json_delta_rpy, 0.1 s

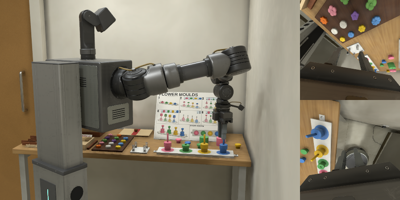R 503 -390 142, 1 0 -100, -59 -81 0, 24. L 408 191 144, -14 -41 -90, 95 -31 0, 54. Base. Camera -868 -1110 574, 75 63 -17, 64 -77 -1

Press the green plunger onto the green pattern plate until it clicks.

{}
